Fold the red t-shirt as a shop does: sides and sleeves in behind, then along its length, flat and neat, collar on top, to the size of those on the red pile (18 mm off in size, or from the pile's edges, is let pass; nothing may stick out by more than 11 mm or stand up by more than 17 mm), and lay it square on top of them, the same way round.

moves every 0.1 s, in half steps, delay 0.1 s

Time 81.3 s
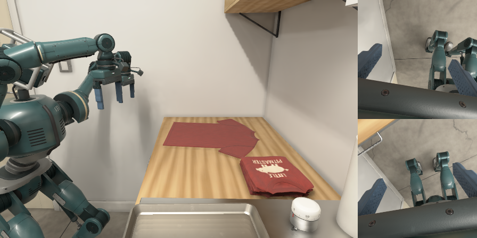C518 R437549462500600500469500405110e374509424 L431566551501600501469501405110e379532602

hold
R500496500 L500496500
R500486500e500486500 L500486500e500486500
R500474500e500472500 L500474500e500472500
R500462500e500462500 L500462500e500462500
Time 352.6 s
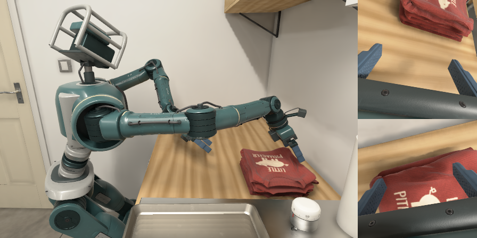C518 R609596447553585499497500400110e516548407 L533597470576560475485479403110e471526544

R500512500
R500514500
R500516500
R500516500
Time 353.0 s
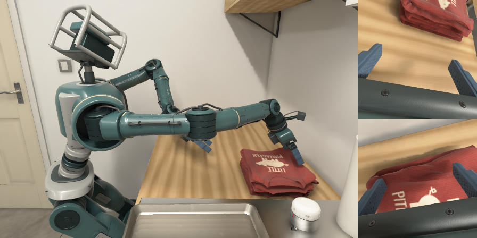C518 R608598447553585499497500400110e516550407 L533597470576560475485479403110e471526544

R500514500
R500512500
R500512500
R500514500
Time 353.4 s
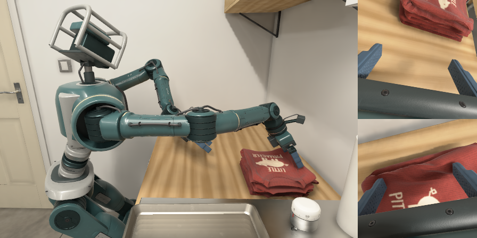C518 R608601447553585499497500400110e516551407 L533597470576560475485479403110e471526544

R498512499
R498510499
R500508500
hold
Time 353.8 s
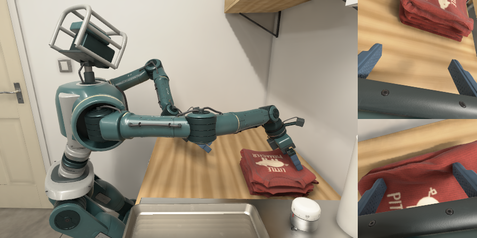C518 R608604447553585499497500400110e516552407 L533597470576560475485479403110e471526544

R500502500
R500502500
hold
hold
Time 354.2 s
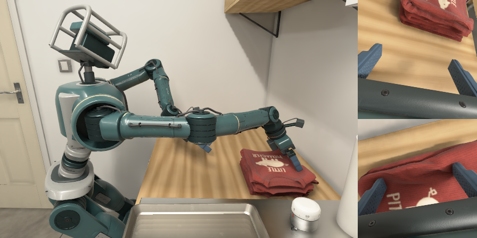C518 R608605447553585499497500400110e516552407 L533597470576560475485479403110e471526544

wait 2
R500502500
R500506500
R500508500
R500510500
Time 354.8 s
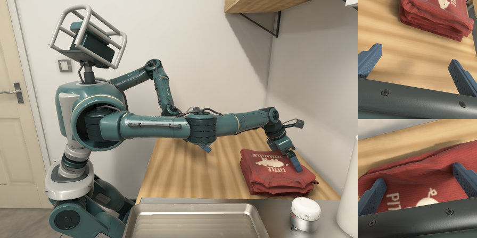C518 R608606447553585499497500400110e516553407 L533597470576560475485479403110e471526544

R500508500
hold
R500506500500502500500
hold
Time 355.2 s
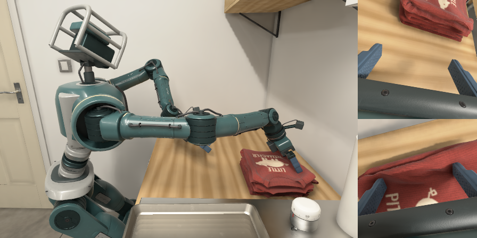C518 R608606447553585499497500400110e516553407 L533597470576560475485479403110e471526544

R500506500500500500500
hold
R500508500
R499508497
hold
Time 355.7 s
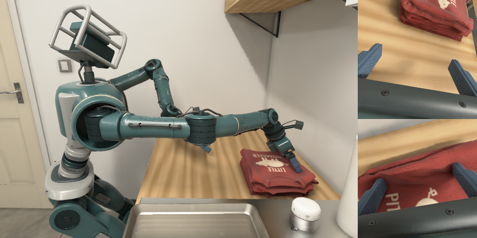C518 R608606447554584498497500400110e516553407 L533597470576560475485479403110e471526544

R500508496
R500508494
R499508491
hold
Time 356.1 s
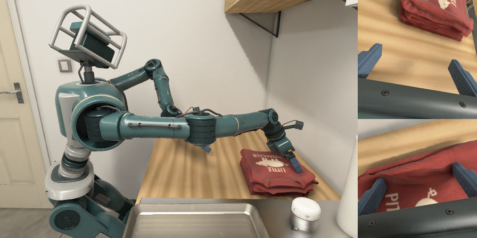C518 R608606447554584498497500400110e516553407 L533597470576560475485479403110e471526544

R499510491
R500510489
R500508489
R500508489
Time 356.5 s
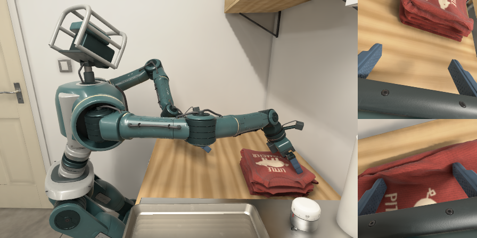C518 R608607446554584499497500400110e516553406 L533597470576560475485479403110e471526544

R501510492
R501510492
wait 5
R501504498
R500506496
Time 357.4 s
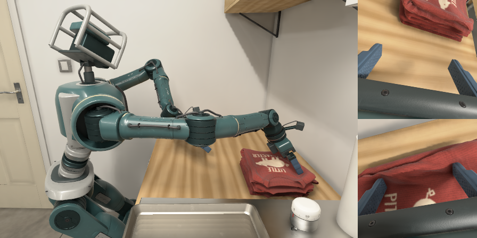C518 R608607446554584499497500400110e516553406 L533597470576560475485479403110e471526544

hold
R501506496
R501504496
R501504498
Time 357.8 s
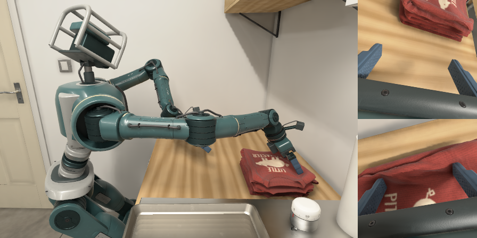C518 R608606446553584499497500400110e516553406 L533597470576560475485479403110e471526544

R503504499
R502504501
R502504501
R504504501
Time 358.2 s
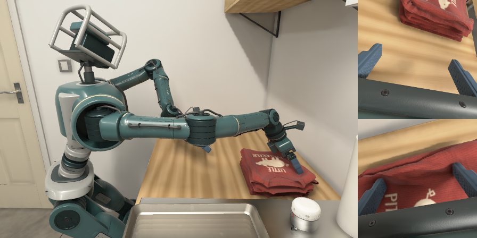C518 R608606446553585498497500400110e516553406 L533597470576560475485479403110e471526544

R504504501
R504504501
R506504502
hold
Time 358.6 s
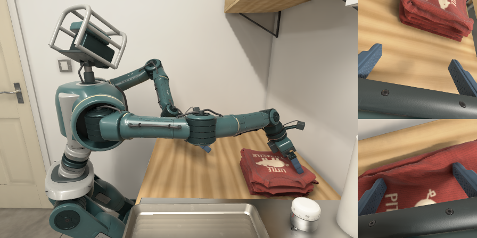C518 R609606446553585498497500400110e516553407 L533597470576560475485479403110e471526544

R505504504
hold
R506504502
hold
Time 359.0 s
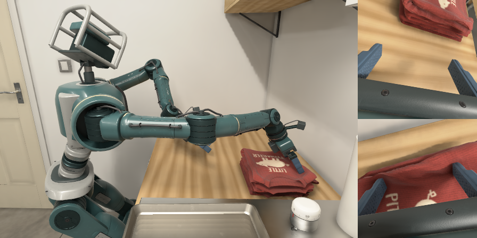C518 R610606446553585498497500400110e516553408 L533597470576560475485479403110e471526544

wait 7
R501502503
R502500501
R502498501
R502494501
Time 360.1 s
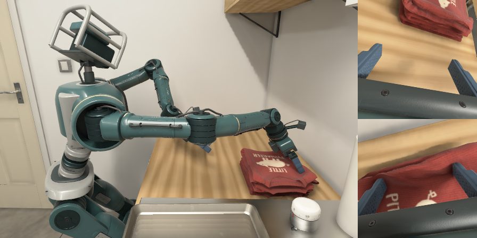C518 R610606447553585498497500400110e517553409 L533597470576560475485479403110e471526544

R500490500
R500488500
R500486500
R500484500
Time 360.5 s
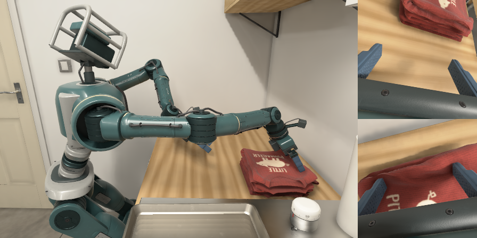C518 R610604447553585498497500400110e517553409 L533597470576560475485479403110e471526544

R500482500
R500482500
R500482500
R499482502
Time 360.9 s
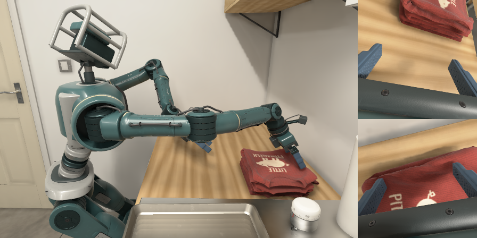C518 R610601446553585498497500400110e516551408 L533597470576560475485479403110e471526544

R500482500
R500484500
R500486500
R500488500
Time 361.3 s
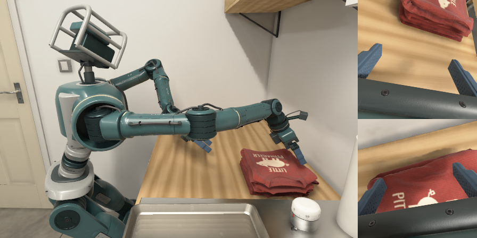C518 R610597447553585499497500400110e516550408 L533597470576560475485479403110e471526544

R502488501
R502490501
R500494500
hold
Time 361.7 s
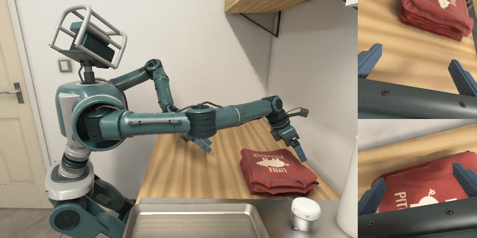C518 R610595447553585499497500400110e516548409 L533597470576560475485479403110e471526544

hold
hold
R498496499
R494492498499500502500
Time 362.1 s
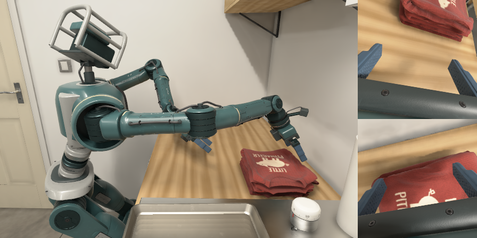C518 R610594447553585498497500400110e516548409 L533597470576560475485479403110e471526544

R492486499
R489484500500500504500
R487482500500500504500
R486480497500500506500
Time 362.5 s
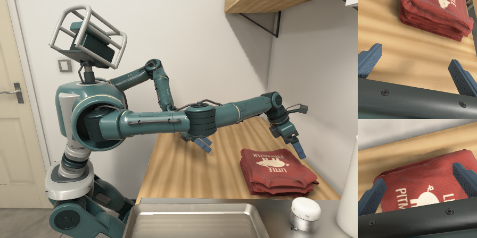C518 R608591446551586498497500400110e516547408 L533597470576560475485479403110e471526544

R484476498500500506500
R482474497499500508500
R478472496499500508500
R476470495501500509500
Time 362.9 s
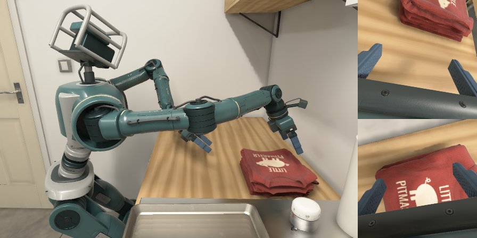C518 R605586446547588498497500400110e515544407 L533597470576560475485479403110e471526544

R474470496501500509500
R472472496500500511500
R467470496500500513500
R466470494500500513500
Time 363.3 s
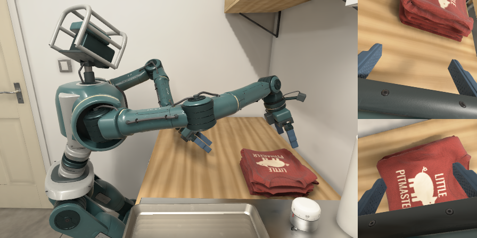C518 R599580445540592499497500400110e514541405 L533597470576560475485479403110e471526544

R464470493499500515500
R464472493499500515500
R462472494501500515500
R460472493501500515500
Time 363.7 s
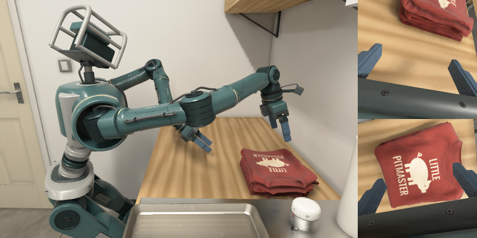C518 R591574444531595499497500400110e513538404 L533597470576560475485479403110e471526544

R460472493501500515500
R462472494499500515500
R462476494499500515500
R462478494499500515500
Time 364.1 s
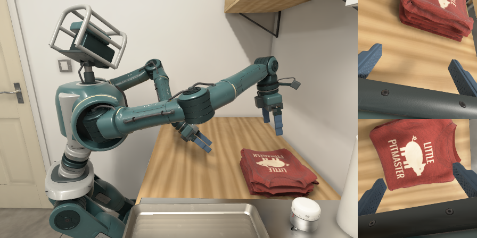C518 R582568443520598499496500400110e512535402 L533597470576560475485479403110e471526544

R462478494499500515500
R463480495500500513500
R466482494500500511500
R466484494500500511500
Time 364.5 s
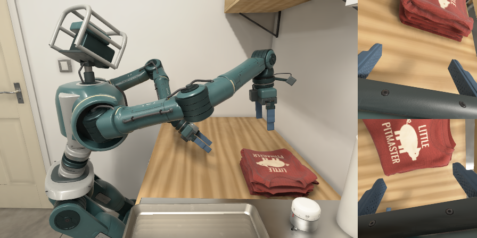C518 R574563442511599499497499400110e511533401 L533597470576560475485479403110e471526544

R470488495500500511500
R474490496501500509500
R478490496499500508500
R480490497500500506500
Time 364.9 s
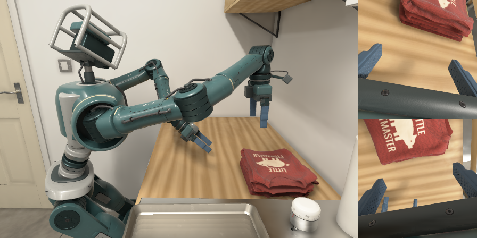C518 R568560441504600500497500400110e510532398 L533597470576560475485479403110e471526544

R484494498500500504500e494490493
R488496498500500504500e495488496
R493498497
hold
